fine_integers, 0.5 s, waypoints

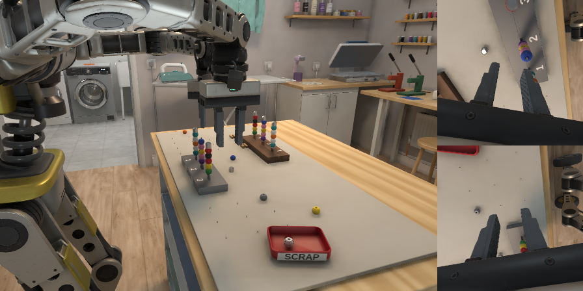R 422 -260 1017, 0 0 -100, -100 -1 0, 30. L 447 -21 985, 1 0 -100, -86 51 0, 30. Base. Camera 228 -818 1213, 28 90 -33, 96 -29 0
42168,-25951,101669,-22271,22135,0,2982,44658,-2058,98546,-15513,27254,-9,2971,0,0,0

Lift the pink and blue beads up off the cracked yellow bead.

42173,-25983,101634,-22272,22136,-7,2982,42024,-1951,97488,-14556,27895,73,2971,1,-3,-3
